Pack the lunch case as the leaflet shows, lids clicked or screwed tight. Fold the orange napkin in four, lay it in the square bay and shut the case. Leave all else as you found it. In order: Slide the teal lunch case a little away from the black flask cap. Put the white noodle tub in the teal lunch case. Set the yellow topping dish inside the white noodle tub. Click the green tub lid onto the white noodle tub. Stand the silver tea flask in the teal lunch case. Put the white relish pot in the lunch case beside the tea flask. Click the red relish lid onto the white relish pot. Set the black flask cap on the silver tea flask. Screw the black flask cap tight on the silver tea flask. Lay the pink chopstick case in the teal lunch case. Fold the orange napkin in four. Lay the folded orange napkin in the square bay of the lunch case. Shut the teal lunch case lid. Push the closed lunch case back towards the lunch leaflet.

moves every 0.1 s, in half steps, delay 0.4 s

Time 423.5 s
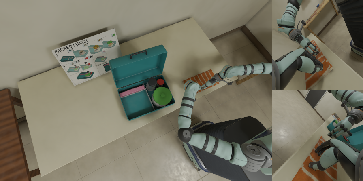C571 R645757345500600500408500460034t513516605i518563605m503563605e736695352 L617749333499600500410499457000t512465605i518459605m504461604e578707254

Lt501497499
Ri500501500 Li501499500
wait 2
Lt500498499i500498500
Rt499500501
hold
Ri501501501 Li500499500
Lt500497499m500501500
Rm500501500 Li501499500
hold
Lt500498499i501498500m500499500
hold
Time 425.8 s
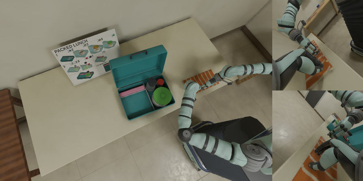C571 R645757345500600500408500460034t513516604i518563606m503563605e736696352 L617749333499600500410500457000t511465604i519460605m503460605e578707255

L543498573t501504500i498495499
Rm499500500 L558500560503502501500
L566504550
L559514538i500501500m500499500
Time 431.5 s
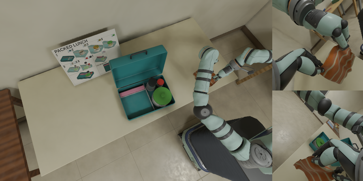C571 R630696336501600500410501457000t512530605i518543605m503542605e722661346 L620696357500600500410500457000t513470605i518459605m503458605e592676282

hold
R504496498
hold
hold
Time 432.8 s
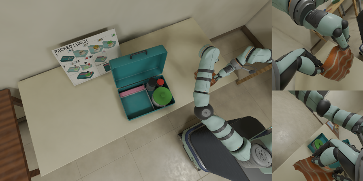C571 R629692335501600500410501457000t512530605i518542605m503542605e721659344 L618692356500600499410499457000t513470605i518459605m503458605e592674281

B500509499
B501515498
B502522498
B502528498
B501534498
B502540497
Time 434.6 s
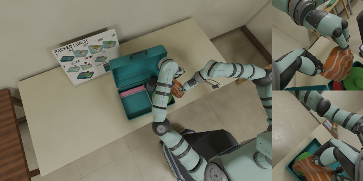C571 R572692314500600500408500460000t512530605i518542605m503542605e664659320 L562692335499600499408499460000t513470605i518459605m503458605e533674261

B504568495
B504566494
L504496498 B504564494
B503561495
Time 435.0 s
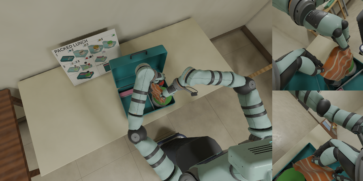C571 R541692303501600500407501462000t512530605i518542605m503542605e630659306 L531692325500600500408499462000t513470605i518459605m503458605e497674250

B503556496
B503552496
B503547496
B502542496
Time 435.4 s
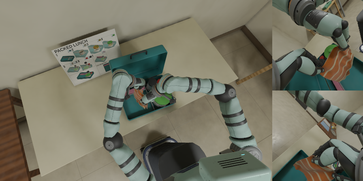C571 R515693295501600500407501464000t512530605i518542605m503542605e604659297 L505692317500600500407499463000t513470605i518459605m503458605e471674243

B502537497
B502531497
B501525498
B501519499
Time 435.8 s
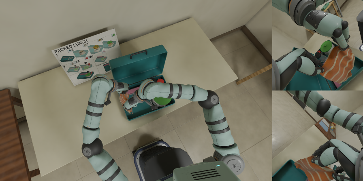C571 R497692289501600500406501465000t512530605i518542605m503542605e590659291 L488692311500600500407500464000t513470605i518459605m503458605e456674239

B501512499
hold
hold
hold
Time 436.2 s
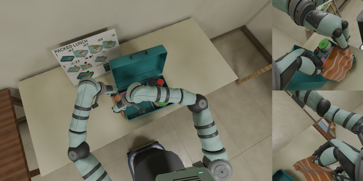C571 R483693285501600500406501466000t512530605i518542605m503542605e575659286 L474692307500600500406500465000t513470605i518459605m503458605e441674235

hold
hold
hold
hold
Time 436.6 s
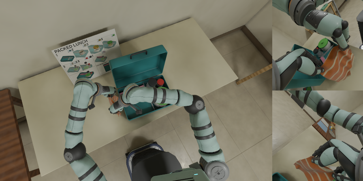C571 R481693285501600500406501466000t512530605i518542605m503542605e574659286 L472692307500600499406499465000t513470605i518459605m503458605e440674235

hold
hold
hold
hold
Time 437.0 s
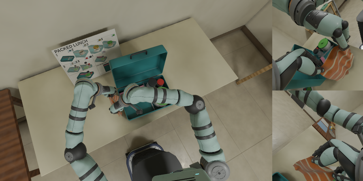C571 R481693285501600500406501466000t512530605i518542605m503542605e574659286 L472692307500600500406499465000t513470605i518459605m503458605e439674235

hold
hold
hold
hold
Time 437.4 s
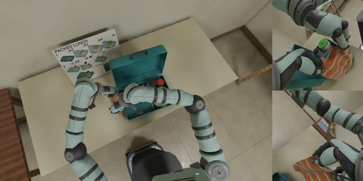C571 R481692285501600500406501466000t512530605i518542605m503542605e574659286 L473692307499600499406499465000t513470605i518459605m503458605e439674235

hold
hold
hold
hold
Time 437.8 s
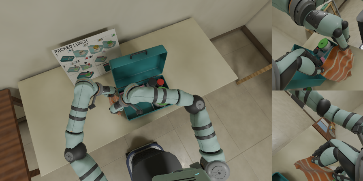C571 R481693285501600500406501466000t512530605i518542605m503542605e574659286 L473692307500600499406499465000t513470605i518459605m503458605e439674235

hold
hold
hold
hold
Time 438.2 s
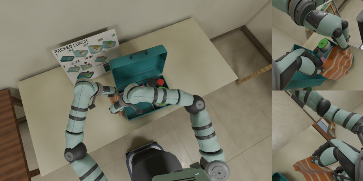C571 R481693285501600500406501466000t512530605i518542605m503542605e574659286 L473692307500600500406499465000t513470605i518459605m503458605e439674235

hold
hold
R504530498 L504530498
R506562498 L506562498
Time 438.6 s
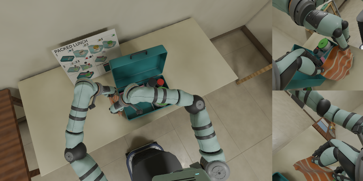C571 R481693285501600500406501466000t512530605i518542605m503542605e574659286 L473692307500600500406499465000t513470605i518459605m503458605e439674235

R506576500 L508578499
R506582500 L509582501
R510584498501498502500 L511584500502500499500
R515580500e513548510 L515582500
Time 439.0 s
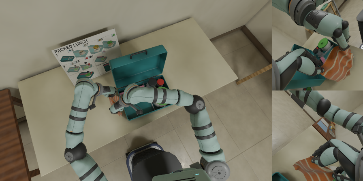C571 R482695285501600500406501466000t512530605i518542605m503542605e574661286 L473695307499600500406499465000t513470605i518459605m503458605e439676235

R532566508e526538511 L532566508
R549550514e542532513 L550550516
R563538521e553528513 L562540520
R568530524e556524509 L568532522
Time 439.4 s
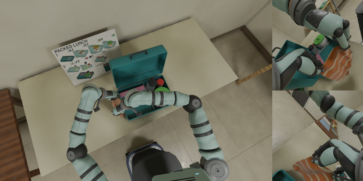C571 R483714285500600500406500465000t512530605i518542605m503542605e577672289 L474714308500600500406500465000t513470605i518459605m503458605e437688233

R568528522 L566528522
R562530520 L562528520
R558532519 L557530517
R553532519 L553530517
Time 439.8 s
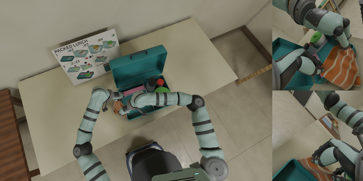C571 R492727289500600501406500465000t512530605i518542605m503542605e586678292 L484727311500600500406500465000t513470605i518459605m503458605e442696236

R553532517 L553532517
R552532515 L552532515
R547532515 L547530513
R540530514 L541528511
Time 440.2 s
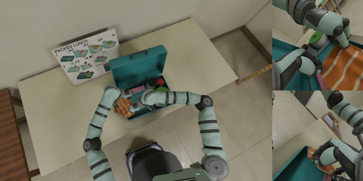C571 R508735294499600501406500465000t512530605i518542605m503542605e602684293 L499736317500600500406500465000t513470605i518459605m503458605e455699243

R535526511 L536526509
R532524508499500498500 L532524508
R530526509 L530524509
R530526509e516512496 L529524507
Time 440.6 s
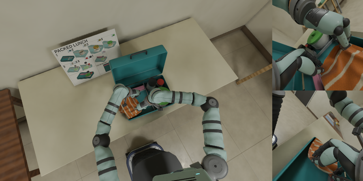C571 R518742298500600500406500465000t512530605i518542605m503542605e609688292 L509742321500600500406500466000t513470605i518459605m503458605e463701246

R527522508 L526522506
R522518506 L521518504
R514510503 L513510501
R506504500 L506502498
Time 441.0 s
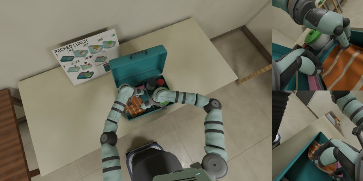C571 R525749301500600500406500465000t512530605i518542605m503542605e615692290 L517749323500600500406500465000t513470605i518459605m503458605e472703248

L502498495
R501498497 L500496496
L500496496
hold
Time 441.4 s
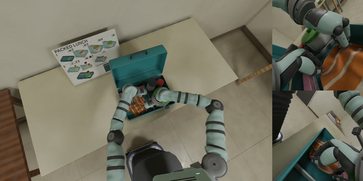C571 R530754303500600500406500465000t512530605i518542605m503542605e618693289 L522754325500600500406500465000t513470605i518459605m503458605e480703250

hold
hold
hold
hold
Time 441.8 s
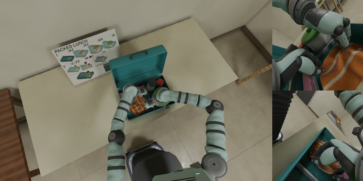C571 R531754303500600500406500465000t512530605i518542605m503542605e618694289 L522754326500600500406500465000t513470605i518459605m503458605e481703250

R497496497 L496496491
R494496496 L494494492
hold
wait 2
R484474492 L484474487
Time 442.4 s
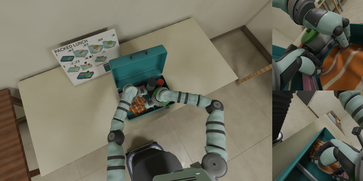C571 R530754303500600500406500465000t512530605i518542605m503542605e618694289 L522754325500600500406500465000t513470605i518459605m503458605e480703250

R469452487 L466452482
R461444484 L458446478499498498500
R460446482501500502500 L459444480e449480493
R460448482503500503500 L460444482503500501500
R460450482508500503500 L459442480508500503500
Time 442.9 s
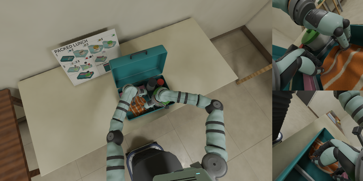C571 R528751302500600500406500465000t512530605i518542605m503542605e616691290 L520751324499600500406500465000t513470605i518459605m503458605e473703248

R457454479515500505500 L458442476513500505500
R454458478520500507500e471470503 L454442474518500506500
R454460478524500510500e473470503 L454440472523500508500
R455464475524500512500 L456440473525502509500
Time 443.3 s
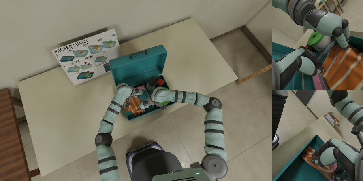C571 R520741299499600501406500465000t512530605i518542605m503542605e611687292 L512740321499600501407500465000t513470605i518459605m503458605e463700247

R456466477526500511500 L456444473524502510500
R457464479525500509500 L457444475524500510500
R459468480524500510500 L462448477523500508500
R463474485524500510500 L467456477523500508500
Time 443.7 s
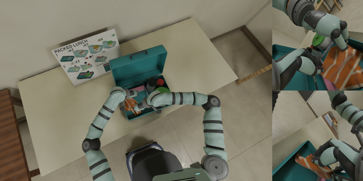C571 R510732296494599515406500465000t512530605i518542605m503542605e606680292 L502728317494599516407500464000t513470605i518459605m503458605e448697240

R472482490524500510500 L475464482523500508500
R479486496524500510500 L483472485521500509500
R484490498523500508500 L488478488521500509500
R487494499523500508500 L490482487521500509500
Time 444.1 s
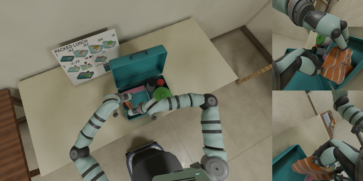C571 R500724292487593534406500465000t512530605i518542605m503542605e599675293 L492716312488593534406500465000t513470605i518459605m503458605e437693232

R487496499521500509500 L490482487521500509500
R485494500521500509500 L488482488521500509500
R485494500523500508500 L488482488521500509500
R485496500523500508500 L490482487521500509500
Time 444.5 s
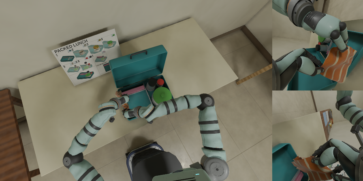C571 R493721291481584551406500465000t512530604i518542605m503542605e594676293 L487709309481584552406501465000t513470605i518459605m503458605e430693225

R485496500521500509500 L490482487521500509500
R487494499521500509500 L490484487520500507500
R487494501523500508500 L491482489521500509500
R485494500523500508500 L491482489521500509500
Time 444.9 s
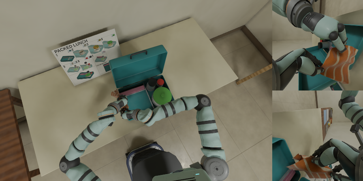C571 R489720292476573565406500465000t512530604i518542605m503542605e591680293 L484705307476573564406500465000t513470605i518459605m503458605e426695220

R485496500521500509500 L488482488521500509500
R485496500521500509500 L488482488523500508500
R486496502523500508500 L491484489523500508500
R486496502523500508500 L491482489521500509500
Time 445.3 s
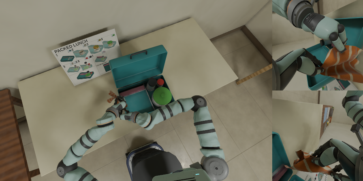C571 R486720293472561574406500465000t512530604i518542605m503542605e589683292 L481702305472561574406500465000t513470605i518459605m503458605e424697216

R489494500518500508500 L492484490518500508500
R493496499514500507500 L495488493515500505500
R497498499510500504500 L500492496510500502500
R500498500505500502500 L501496497505500502500
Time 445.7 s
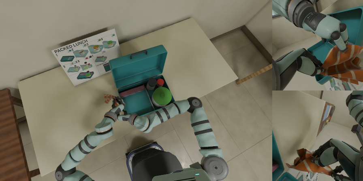C571 R482719294469544584406500465000t512530604i518542605m503542605e585690291 L478698303469544584406501465000t513470605i518459605m503458605e421700209

R500496500503500501500 L501496497
R499496498
hold
hold
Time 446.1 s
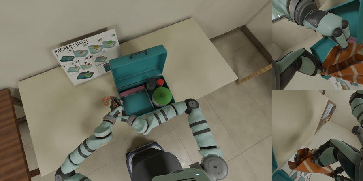C571 R480718294467535588406500465000t512530604i518542605m503542605e584693291 L477696302468535588406501465000t513470605i518459605m503458605e421702207

hold
hold
hold
R504496500 L504496500
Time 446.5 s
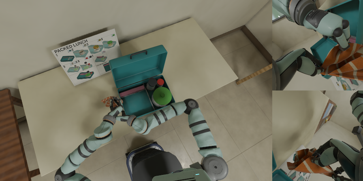C571 R479718294467534588406500465000t512530604i518542605m503542605e583693291 L476696301467535588406501465000t513470605i518459605m503458605e421702207

R506496500 L507496501
hold
hold
hold
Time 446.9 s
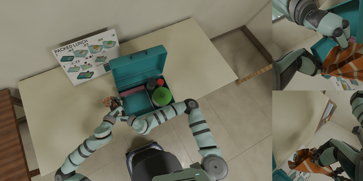C571 R479718294467534588406500465000t512530604i518542605m503542605e583693291 L476696302467535588406501465000t513470605i518459605m503458605e421702207

hold
Rt502512496 L502498499
hold
hold
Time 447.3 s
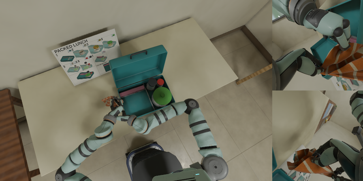C571 R480718295467534588406500465000t512531604i518542605m503542605e584693291 L477696302467535588406501465000t513470605i518459605m503458605e421703208

hold
hold
hold
hold
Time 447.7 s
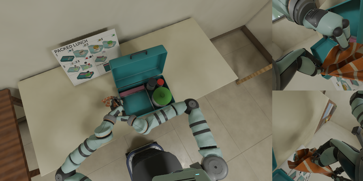C571 R480718295467534588406500465000t512531604i518542605m503542605e584693291 L477696302467535588406501465000t513470605i518459605m503458605e421703208

hold
hold
hold
hold
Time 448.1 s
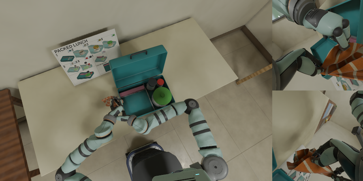C571 R480718295467534588406500465000t512531604i518542605m503542605e584693291 L477696302467535588406501465000t513470605i518459605m503458605e421703208

Rt502511496i499494497m501497498
Rt501502499i500503500m500506500
Rt501488500i500516501m500518501
Rt500480500i499519500m500521500
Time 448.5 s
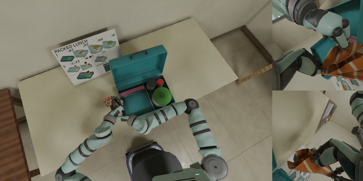C571 R480718295467534588406500465000t512531604i518542605m503542605e584693291 L477696302467535588406501465000t513470605i518459605m503458605e421703208

Ri500521500m500515500
Rm500512499
Ri500507500
hold
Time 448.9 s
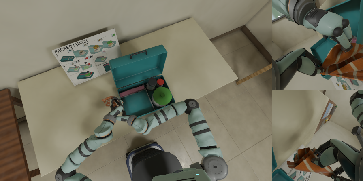C571 R480718295467534588406500465012t513526604i518551606m503552606e584693291 L477696302467535588406501465000t513470605i518459605m503458605e421703208

hold
hold
hold
hold
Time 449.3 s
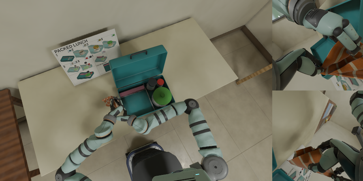C571 R480718295467534588406500465043t512512604i518567605m503567605e584693291 L477696302467535588406501465000t513470605i518459605m503458605e421703208

hold
hold
R504496494
R508492484
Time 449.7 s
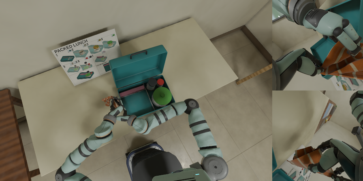C571 R480718295467534588406500465044t512511604i518567606m503568605e584693291 L477696302467535588406501465000t513470605i518459605m503458605e421703208

R513486473e500492500
R513486473
R510488476
R507492486
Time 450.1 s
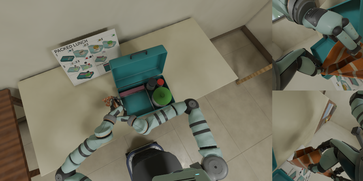C571 R480718294467534588406500465044t512511604i518567606m503568605e584693291 L477696302467535588406501465000t513470605i518459605m503458605e421703208

R504496494
R503496497
hold
hold
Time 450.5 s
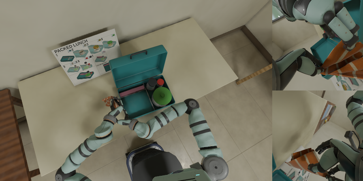C571 R482716288467534588406500465044t512511604i518568606m503568605e583692291 L477696302467535588406501465000t513470605i518459605m503458605e421703208

R503496497
hold
hold
hold
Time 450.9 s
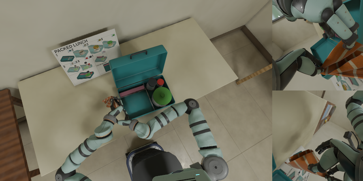C571 R482716288467534588406500465044t512511604i518568606m503568605e583692291 L477696302467535588406501465000t513470605i518459605m503458605e421703208

hold
hold
hold
hold
hold
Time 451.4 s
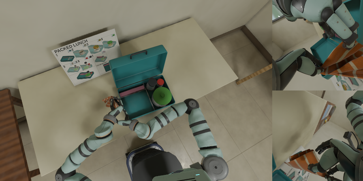C571 R482716288467534588406500465044t512511604i518568606m503568605e583692291 L477696302467535588406501465000t513470605i518459605m503458605e421703208

hold
hold
hold
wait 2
B499503501
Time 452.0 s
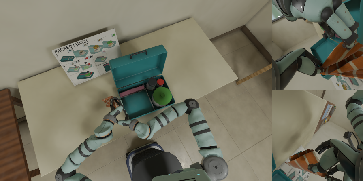C571 R482716288467534588406500465044t512511604i518568606m503568605e583692291 L477696302467535588406501465000t513470605i518459605m503458605e421703208

B497512502
B494523504
B491533507
R490496491 B489543509
B487551510
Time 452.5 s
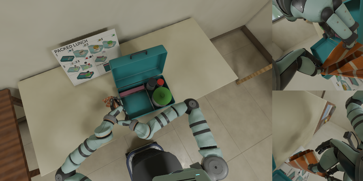C571 R482716288467534588406500465044t512511604i518568606m503568605e581692290 L476696302467535588406500465000t513470605i518459605m503458605e419703206

B485556511
B484559513
B483561513
B484560512
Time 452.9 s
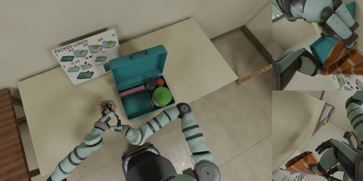C571 R468715278465534587407500463044t512511604i518568606m503568605e568692283 L462696292465535587407500463000t513470605i518459605m503458605e408703196

B485558512
B486553511
B488545509
B490536507
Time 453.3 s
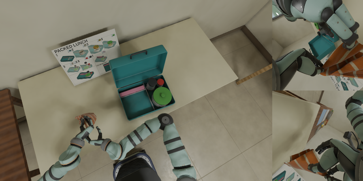C571 R442715259462534586408500460044t512511604i518568606m503568605e542692268 L436696273462535586408501460000t513470605i518459605m503458605e385703175

B493526505
B496515503
hold
hold
